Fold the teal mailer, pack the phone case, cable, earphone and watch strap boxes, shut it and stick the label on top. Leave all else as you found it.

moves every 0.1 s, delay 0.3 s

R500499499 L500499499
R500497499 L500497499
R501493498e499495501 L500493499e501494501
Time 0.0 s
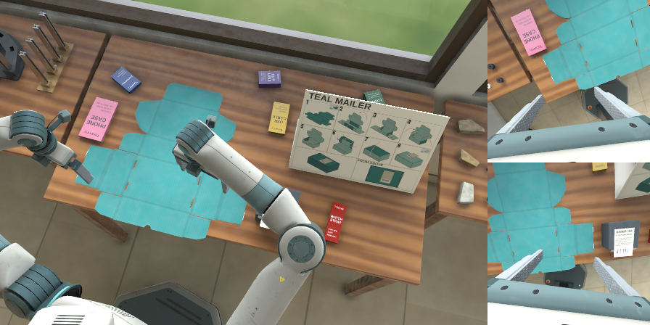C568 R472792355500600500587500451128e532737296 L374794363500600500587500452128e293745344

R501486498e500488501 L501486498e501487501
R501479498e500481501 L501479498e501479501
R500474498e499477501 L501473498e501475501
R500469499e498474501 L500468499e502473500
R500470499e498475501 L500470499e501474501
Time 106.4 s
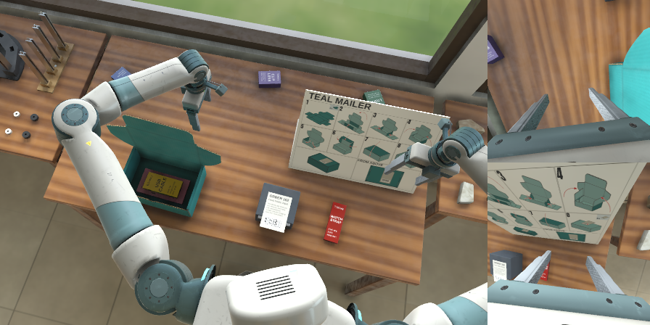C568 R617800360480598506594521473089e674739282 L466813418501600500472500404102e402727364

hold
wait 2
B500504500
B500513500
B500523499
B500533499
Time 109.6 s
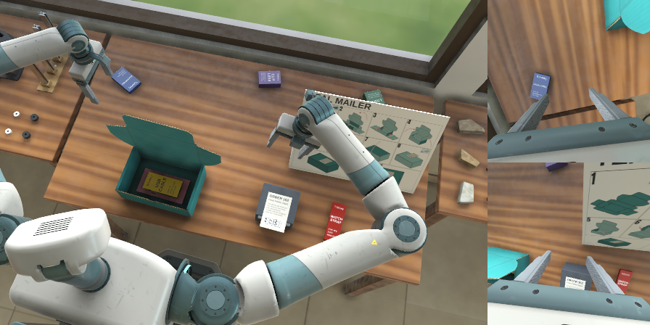C568 R531800381480598506593521471089e586739303 L382813444501600500467500405102e317727391

L512516531502515500500
L508522521502511500500
L505525513502507500500
L503520506
hold
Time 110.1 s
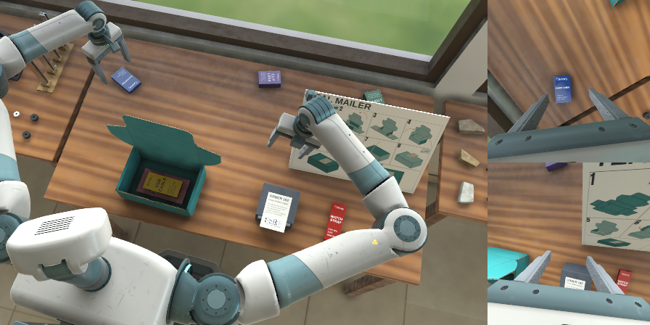C568 R531801381480598506593521471089e586738302 L390818464500600499439499421102e336732400

hold
hold
hold
L499509500500501500500
L500518500
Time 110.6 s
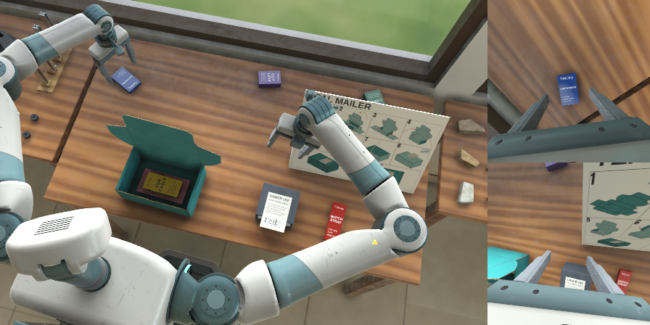C568 R531801381480598506593521471089e586738302 L392825467500600500434500425102e341737401

L500523500
L500523499
L500526499e509514501
L499530499501500500490
L499523499
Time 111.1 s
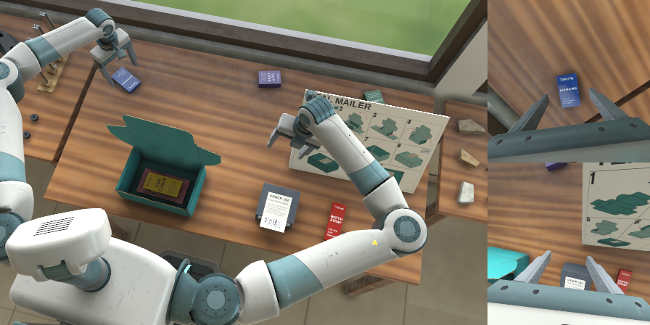C568 R531801381480598506593521471089e586739302 L392830468500600500433500426102e342740402

L500512499500500500460
L500503499500500500460
L500499499500500500488
hold
hold
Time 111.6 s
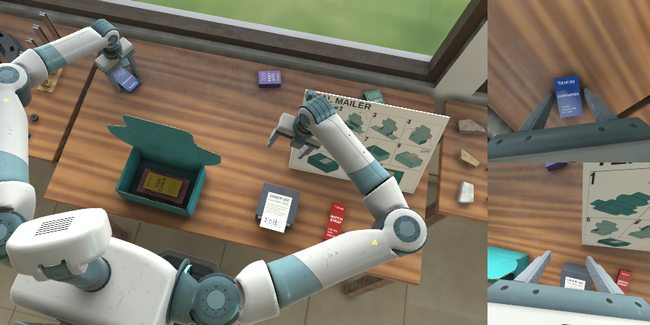C568 R531801381480598506593521471089e586739302 L392841468500600500433500426062e344746402

hold
L499499499500500500490
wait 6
L502478495
L506458491
L514444484e492467500
L520445476500500500500
L526449470
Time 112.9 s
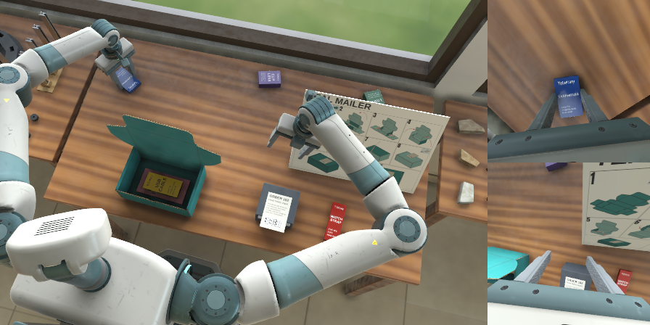C568 R531801381480598506593521471089e586739302 L392840467500600500433500425057e344745402

L527455469
L519470477
L509485488
hold
hold
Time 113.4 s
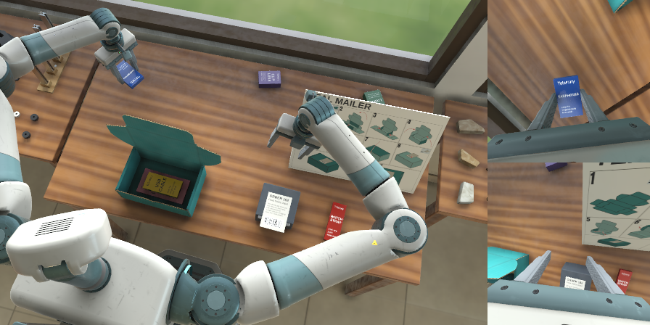C568 R531800381480598506593521471089e586739302 L400818459500600501433501426057e339731401

hold
B499500500
B493503500
B481509499
B467515499
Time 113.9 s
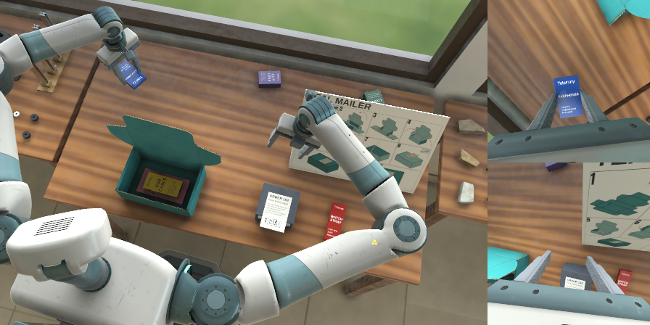C568 R531801381480598506593521471089e586739302 L404813455500600500433500426057e339729400

B457520499
B450523499
B448524499
B450522499
B457520498
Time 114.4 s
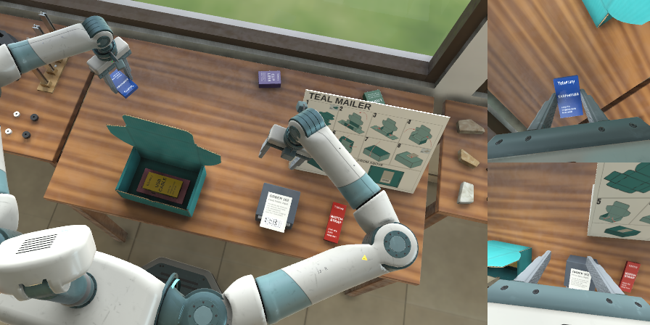C568 R524801373480598506593521471089e577739291 L397813447500600500433500426057e330729390

B466516499
B478510499
B490504500
hold
hold
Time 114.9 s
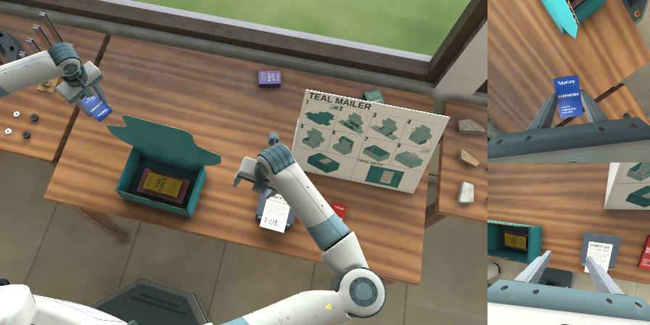C568 R504800348480598507593521470089e559739270 L378812423500600500433501426057e313729370

hold
hold
hold
hold
hold
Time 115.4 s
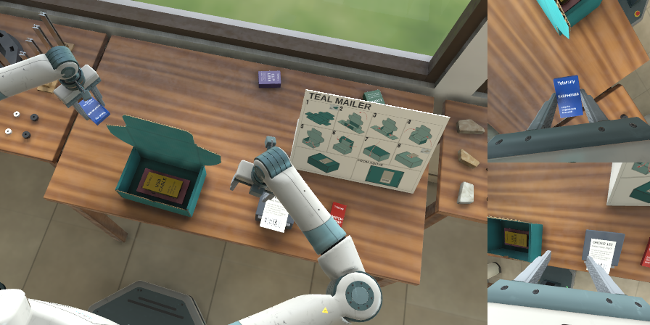C568 R503801347480598506593521470089e558739268 L377813422500600500433500426057e312729368

hold
hold
hold
L498495474500499500500
L498493449500498500500
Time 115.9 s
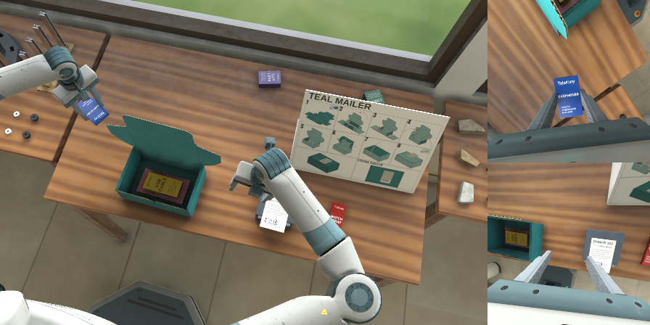C568 R503801347480598507593521470089e557739268 L376813421500600500433500426057e311729367

L500491433500497500500e471491489
L503490431499497500500e477489490
L510491434499496500500e488490494
L518492437499496500500e500493499
L528493442498495500500e512492504
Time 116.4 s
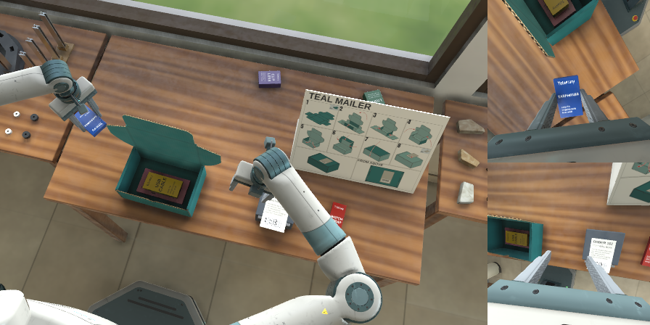C568 R503800347480598507593521470089e558739268 L376811407500600501434501425057e303727364

L536493448498493500500
L546494456499491500500
L554495463499490500500
L561496471499489500500e560495515
L564496477500487499500
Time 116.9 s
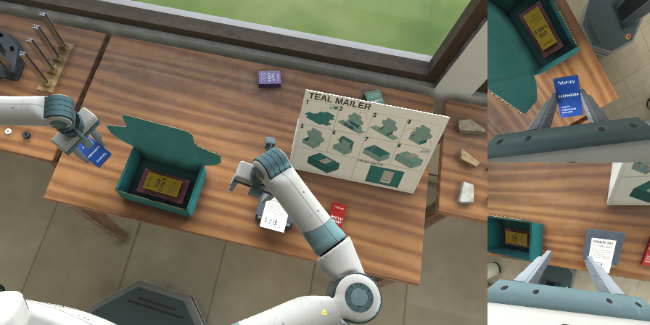C568 R503801347480598507593521470089e557739268 L383808382500600501439501420057e303722364

L565497484500486499500
L563499488500486499500
L556505491500487499500e559504503
L546512493501489499500
L532520496501492499500
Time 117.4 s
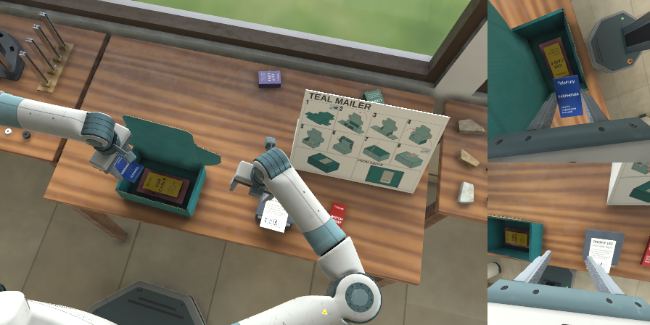C568 R503801347480598507593521470089e557739268 L413806368499600500457500410057e330720370

L520525497500495499500
L509519499
L503509499
hold
hold
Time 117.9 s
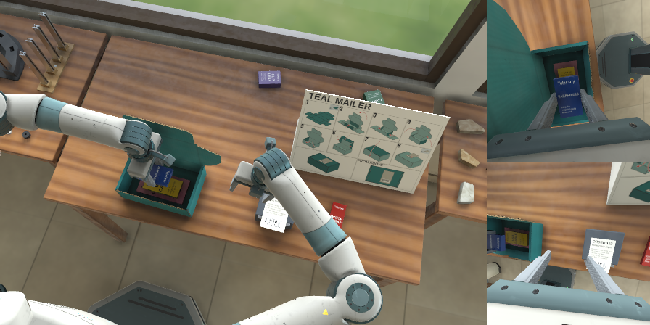C568 R503801347480598507593521470089e557739268 L433813365499600500472500404057e350724371

hold
hold
L498499500
hold
L498499500
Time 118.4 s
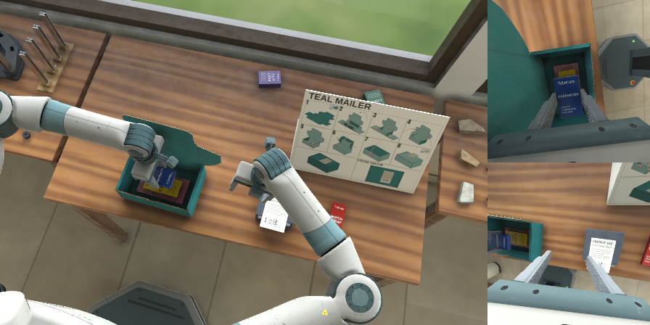C568 R503801347480598507593521470089e557739268 L434815365500600500472500404057e352726371

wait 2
L498511499
L498523499501500500500
L498534498
L499536499e505523501
L499532499e507519500
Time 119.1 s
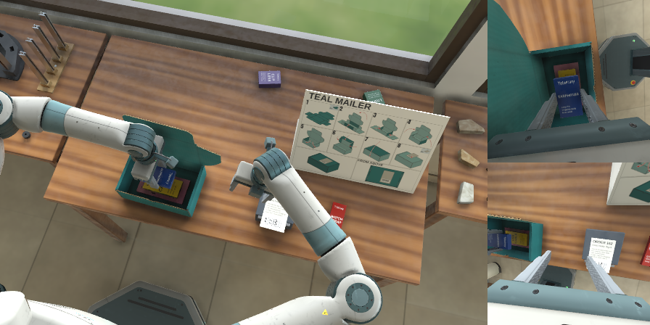C568 R503801346480598507593521470089e557739268 L433817365500600500472500404057e351726371

L499524500
L500516499
L499508499
L499505499
L499503499
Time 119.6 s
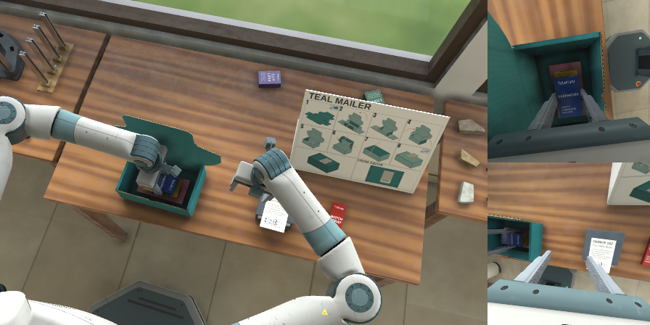C568 R503801347480598507593521470089e557739268 L433832365500600500472500404057e353735372

hold
hold
L499499500
hold
hold
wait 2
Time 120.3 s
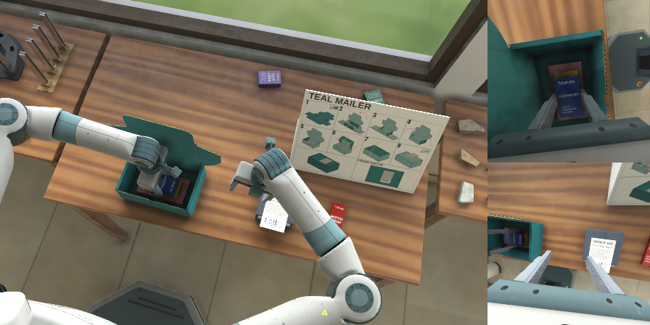C568 R503801347480598507593521470089e557739268 L433834365500600500472500404057e354737372

hold
L499499499
hold
L499499499500500500516
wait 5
R504500498 L498495499
R525504495499500498500 L496479499
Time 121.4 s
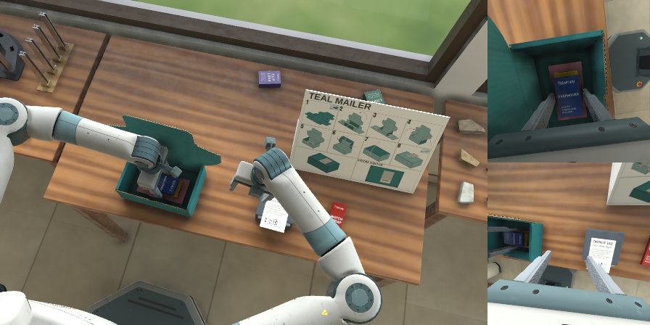C568 R503801347480598507593521470089e557739268 L434834365500600500472500404073e354737372

R548509491499500496500 L493461498500501499500
R563512488498500494500 L487450496500502499500
R567513487498500494500 L479448495500503499489e474469499
R567512488498500494500 L470452496499503498500e464471498
R567513488499501494500 L462457499499503498473e457473496
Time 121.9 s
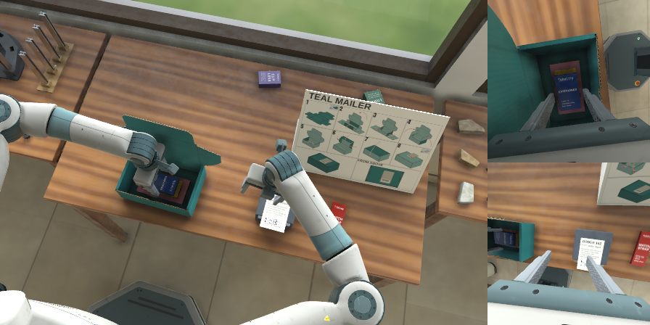C568 R511802345482598506594519470089e559740264 L433827365500600500472501404073e352733372

R566513488499501493500e504500484 L455463504499503498500
R566513488498500493500 L452467510499504498481
R564512489498500493500 L451471519499503498500
R560515490498500494500 L453476528499503498485
R551519491499500495500 L456480538499503498500
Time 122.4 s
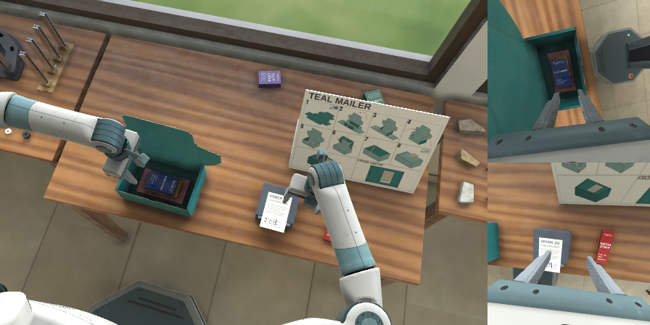C568 R545810339491600503595509469089e562741253 L417805365504600500467501406032e334720370

R541524492499500495500 L460482545499504498495e463499490
R528529495 L463484549499504498500
R517530497 L465486551500504498495
R508521499 L467488552500505497500
L471489549500505497500
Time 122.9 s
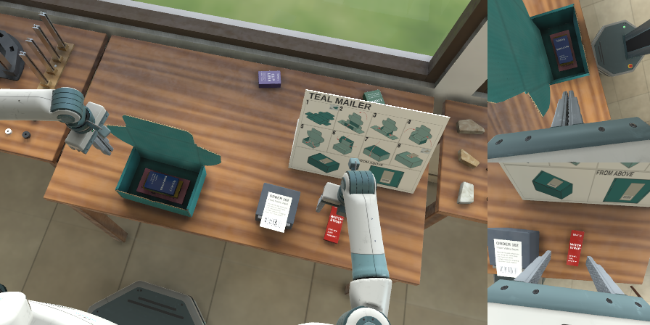C568 R570818335498600500595502469089e562743250 L397795380508600498461501408003e310718365

L480492532
hold
hold
hold
R499499499
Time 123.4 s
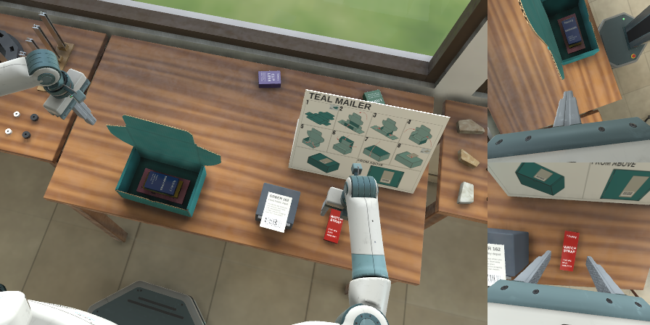C568 R573826335500600500595500469089e562746251 L385790400512599496456502410000e302720363

R499501499e499497504
R499509499500500499500
R499517499
R499523498
R500523498
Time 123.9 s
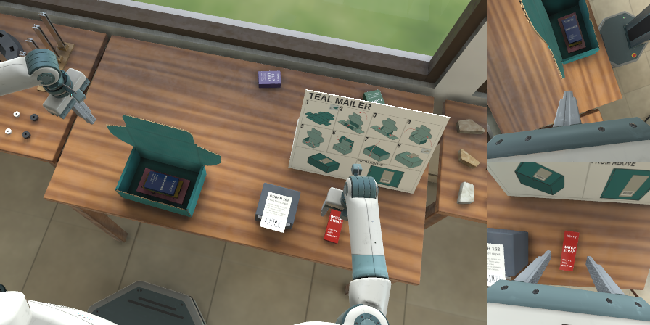C568 R573826335500600500595500469089e562746251 L385790401511599497456502410000e302720363

R500525498
R500525499500500500489
R499518499
R499509500500500500460 L499499500
R499502500501500499460
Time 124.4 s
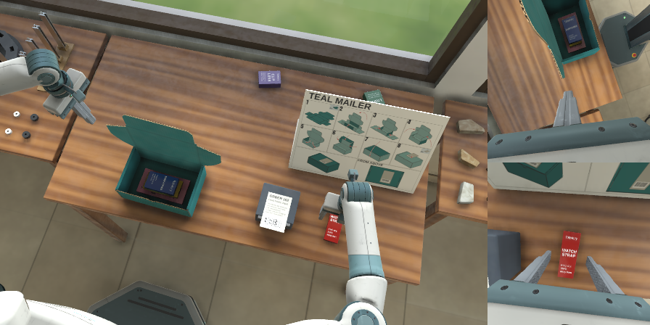C568 R573837335500600500595500469089e561748252 L385790401511599497456502410000e302719363

R499499499501500499488
hold
R499499499
hold
R499499500500500500490
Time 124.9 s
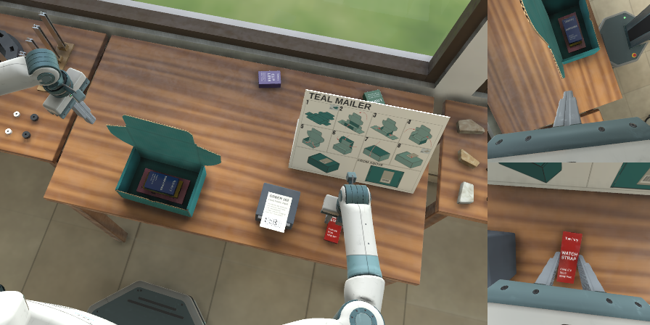C568 R573841335501600500595499469044e561751253 L385790401511599497456502410000e302719363

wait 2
R498496500
R493480500
R485462500
R471454500500498500500
R457456500500497500500e502483498
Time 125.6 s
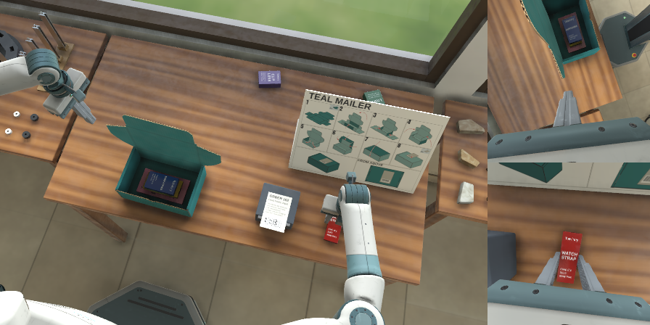C568 R573841335500600500595500469044e561751253 L385790401511599497456502410000e302719363

R443463502499496500500
R435467503499494501500
R430471504499491501500
R429474504499486501500
R427478506499480501500
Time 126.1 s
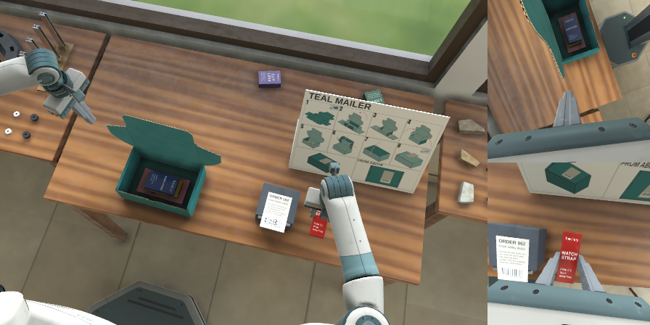C568 R559824335501600501596499472044e562744250 L385790401511599497456502410000e302719363

R427481507499475501500e491495535
R425484509500468501500e488494541
R425487510500463501500
R425489511499459501500
R425490511499457500500
